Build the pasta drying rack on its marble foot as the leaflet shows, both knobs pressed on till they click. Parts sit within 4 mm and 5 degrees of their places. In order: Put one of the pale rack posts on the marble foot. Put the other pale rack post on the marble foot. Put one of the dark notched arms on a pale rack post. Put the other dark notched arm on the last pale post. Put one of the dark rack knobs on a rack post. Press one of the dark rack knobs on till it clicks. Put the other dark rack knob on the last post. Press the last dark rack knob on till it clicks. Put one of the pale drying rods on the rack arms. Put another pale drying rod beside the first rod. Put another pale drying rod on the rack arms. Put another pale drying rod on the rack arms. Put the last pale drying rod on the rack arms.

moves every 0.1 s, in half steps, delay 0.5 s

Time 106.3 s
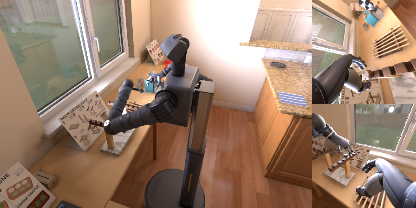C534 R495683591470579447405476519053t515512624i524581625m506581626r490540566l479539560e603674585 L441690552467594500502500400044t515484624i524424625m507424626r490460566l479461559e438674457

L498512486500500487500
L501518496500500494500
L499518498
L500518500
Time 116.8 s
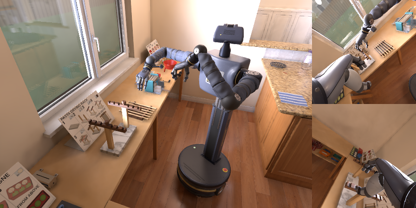C534 R478666553485594469459466415053t515512624i524581625m506581626r490540566l479539560e522636663 L539631520500600500588500452045t515483624i524423625m506423625r490460566l479461559e595628452

R496572585t500503499i500498499m500498499e574564507
R495576580t501509498i500495499m500495498r500501498l500500498e569554505
R494578578502498499500t500502500i500499500m500499500r500501500l500501500
R494578578t500505499i500498500m500498500r500500499l500500499
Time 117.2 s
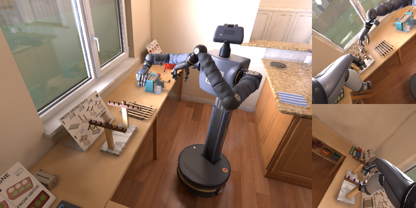C534 R476666567485594469459465416029t515524625i524568626m506568626r490540566l479539560e532655667 L539631520500600500587500452045t515483624i524423625m506423625r490460566l479461559e595629452

R494580578t500497501i500503501m500503501r500500501l500500501
R493582576
R495582573t500497501i500502500
R497582573
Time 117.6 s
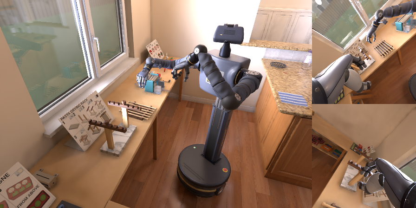C534 R476681586485594469459465416019t515530624i524563625m506563625r490540565l479539559e549670668 L539631520500600500587500452045t515483624i524423625m506423625r490460566l479461559e595629452

R495582573
R495580575e512514492
R495580575e506510492
R495582573
